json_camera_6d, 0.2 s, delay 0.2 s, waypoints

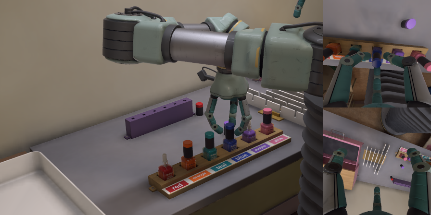R 434 -242 1247, 7 91 41, -91 22 -34, 142, tips 0 -82 147, 71 41 147, -71 41 147. L 169 48 1180, 7 91 41, 33 -41 85, 35, tips 0 26 147, 22 -13 147, -22 -13 147. Base. Camera 616, -6 -91 -41
{"right": {"position": [0.434, -0.242, 1.247], "rotation": [0.401, 0.348, -0.848, -0.914, 0.218, -0.343], "gripper": 0.142, "thumb": [0.000, -0.082, 0.147], "index": [0.071, 0.041, 0.147], "middle": [-0.071, 0.041, 0.147]}, "left": {"position": [0.169, 0.048, 1.180], "rotation": [-0.943, -0.077, 0.323, 0.326, -0.405, 0.854], "gripper": 0.035, "thumb": [0.000, 0.026, 0.147], "index": [0.022, -0.013, 0.147], "middle": [-0.022, -0.013, 0.147]}, "base": [0.000, 0.000, 0.000]}

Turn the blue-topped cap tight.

{"right": {"position": [0.434, -0.242, 1.247], "rotation": [0.401, 0.349, -0.847, -0.914, 0.217, -0.343], "gripper": 0.142, "thumb": [0.000, -0.082, 0.147], "index": [0.071, 0.041, 0.147], "middle": [-0.071, 0.041, 0.147]}, "left": {"position": [0.170, 0.048, 1.179], "rotation": [-0.974, 0.147, -0.171, -0.215, -0.385, 0.897], "gripper": 0.033, "thumb": [0.000, 0.026, 0.147], "index": [0.021, -0.012, 0.147], "middle": [-0.022, -0.013, 0.147]}, "base": [0.000, 0.000, 0.000]}
